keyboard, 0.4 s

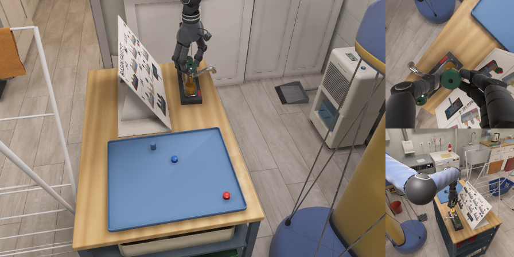R -6 679 1064, 0 100 0, -69 0 -72, 38, tips 0 -31 176, 15 30 178, -15 29 178. Camera 837, 0 69 73, 100 0 0

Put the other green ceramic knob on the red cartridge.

> f9 w1 x15
